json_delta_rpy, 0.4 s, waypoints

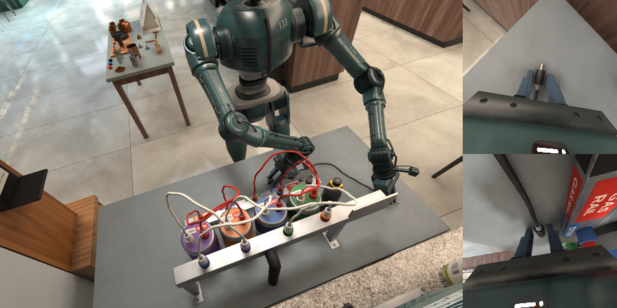R 370 -71 16, 1 -62 -79, 100 3 -1, 28. L 608 321 16, 44 26 -86, 52 -85 0, 28. Base. Camera 869 -318 868, -63 11 -76, 30 95 -10

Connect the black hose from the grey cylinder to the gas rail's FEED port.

{"right": {"position": {"x": 1.0, "y": 0.0, "z": -1.0}, "rotation": {"roll": 0.0, "pitch": -0.2, "yaw": 0.0}, "grip": 0.00}, "left": {"position": {"x": 0.2, "y": -0.2, "z": -1.3}, "rotation": {"roll": 0.0, "pitch": -0.1, "yaw": 0.4}, "grip": 0.00}}
